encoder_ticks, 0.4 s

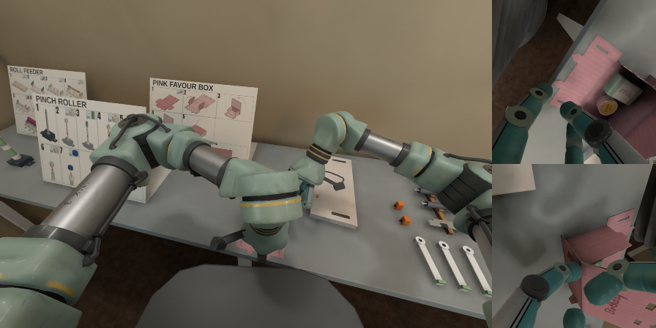R joints 79 36 -79 94 -101 104 73, 447 -100 57, -35 40 -85, -56 64 53, 10, tips 0 0 147, 17 9 108, -17 10 108. L joints 89 6 -85 132 -142 124 135, 320 -25 80, 20 -3 -98, 59 80 10, 33, tips 0 -7 147, 26 -19 157, -29 -17 157. Torso joints 251. Base. Head 3 42. Camera 109 3 514, 74 4 -67, 5 -100 0
2944,2460,1149,3118,903,3229,2877,10,0,0,147,17,9,108,-17,10,108,3060,2112,1075,3550,433,3460,3581,33,0,-7,147,26,-19,157,-29,-17,157,251,0,0,2048,2081,2526

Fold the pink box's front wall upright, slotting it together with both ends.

2944,2460,1149,3118,903,3229,2877,10,0,0,147,17,9,109,-17,10,109,3060,2112,1075,3550,434,3460,3581,24,0,-24,138,10,-8,147,-15,-8,149,251,0,0,2048,2080,2526
